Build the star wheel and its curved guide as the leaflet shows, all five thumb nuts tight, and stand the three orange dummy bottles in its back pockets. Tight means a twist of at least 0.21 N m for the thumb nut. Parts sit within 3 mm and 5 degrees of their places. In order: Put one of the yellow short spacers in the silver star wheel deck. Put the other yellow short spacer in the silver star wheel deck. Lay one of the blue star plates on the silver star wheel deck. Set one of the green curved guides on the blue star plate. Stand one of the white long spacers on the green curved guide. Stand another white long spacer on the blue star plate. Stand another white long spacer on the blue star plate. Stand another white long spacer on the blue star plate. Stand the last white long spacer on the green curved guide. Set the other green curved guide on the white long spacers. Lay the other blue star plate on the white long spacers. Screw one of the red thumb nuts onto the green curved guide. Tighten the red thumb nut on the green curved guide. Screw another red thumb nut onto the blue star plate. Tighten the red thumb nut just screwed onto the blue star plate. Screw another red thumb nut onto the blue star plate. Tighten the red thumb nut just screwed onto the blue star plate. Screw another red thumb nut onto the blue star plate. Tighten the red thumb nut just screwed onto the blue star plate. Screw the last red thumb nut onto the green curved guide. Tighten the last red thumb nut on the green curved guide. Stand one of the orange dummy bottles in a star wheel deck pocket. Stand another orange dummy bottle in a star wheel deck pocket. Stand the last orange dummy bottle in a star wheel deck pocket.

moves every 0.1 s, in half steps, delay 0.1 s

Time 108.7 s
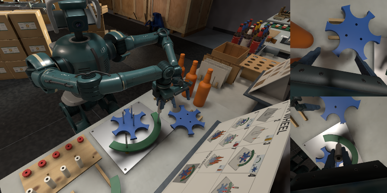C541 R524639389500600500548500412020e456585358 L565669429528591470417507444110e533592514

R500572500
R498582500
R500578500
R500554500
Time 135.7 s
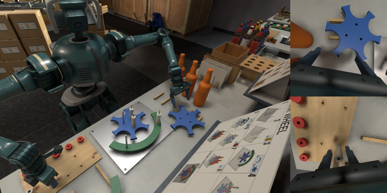C541 R410672310500600500592500460038e341600333 L565669429528591470417507444110e533593514

hold
hold
hold
hold
R502484502
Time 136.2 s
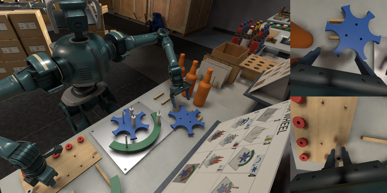C541 R410672310500600500592500460020e341600333 L565669429528591470417507444110e533593514

R507458509500502500500
R523442527500504500500
R547440555500508500500
R561446571500510500500
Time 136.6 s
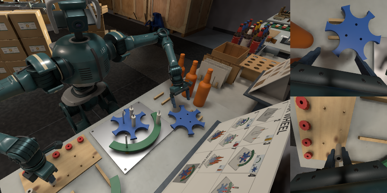C541 R412665313500600500591500458020e341599333 L565669429528591470417507444110e533593514

R565454577500512500500e551484466 Le498500500
R566458579502512500500e563478464
R566460579502512500500e571472463
R568462579500512500500
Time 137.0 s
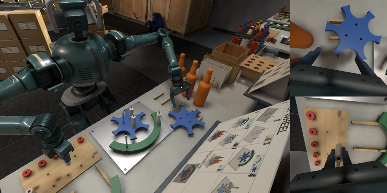C541 R426654329500600499587500451020e351596326 L565669429528591470417507444110e533593514

R568460579500512498500
R568462581502510498500
R568464581502510500500
R568466579500512500500
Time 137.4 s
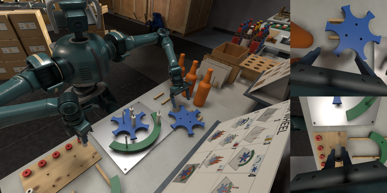C541 R441646346500600500583500444020e371590319 L565669429528591470417507444110e533593514

R570466580500512498500e613460501
R570466582500512498500e614458511
R568468581500512500500e612462521
R570470582502512500500e609466530
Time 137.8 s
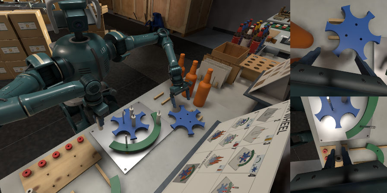C541 R456638364500600499578499437020e396581318 L565669429528591470417507444110e533593514

R570470582502512498500
R566474579500510498500
R561484573500510498500
R545494554
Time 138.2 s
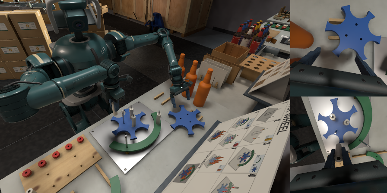C541 R471632381500600499572500430020e419574327 L565669429528591470417507444110e533593514

R523498525500504500500
hold
hold
hold
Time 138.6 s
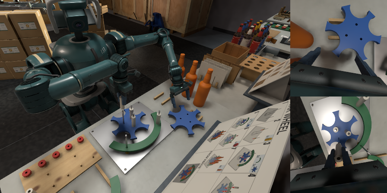C541 R477631388500600499569500428020e428573332 L565669429528591470417507444110e533593514

hold
hold
R498500498
hold
hold
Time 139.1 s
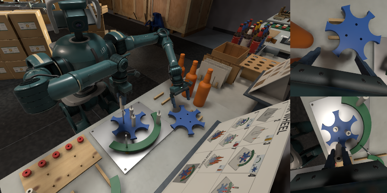C541 R477631388500600499569500428020e427573332 L565669429528591470417507444110e533593514

hold
R500510500
R500520500502500500500
R500522500
R500516500
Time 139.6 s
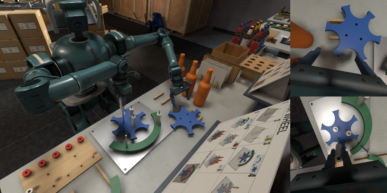C541 R476633388500600499569500428020e427575331 L565669429528591470417507444110e533593514

R500516500
R500518500
R500512500
hold
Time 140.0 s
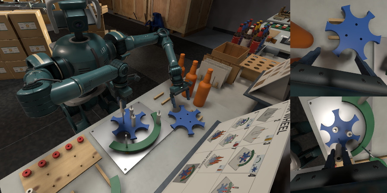C541 R477637388500600500569500428020e428577331 L565669429528591470417507444110e533593514

hold
R500516502
R500534502500500498500
R498556500e506520499
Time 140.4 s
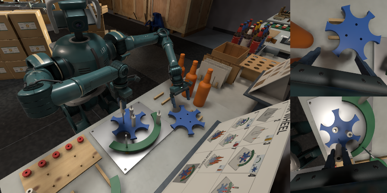C541 R477639388500600500569500428020e428577331 L565669429528591470417507444110e533593514

R498574498
R500582500
R500578500
R500554500
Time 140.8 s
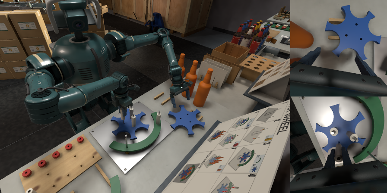C541 R477654388500600500569500428020e430584330 L565669429528591470417507444110e533593514

R500530500
R500512500
hold
hold
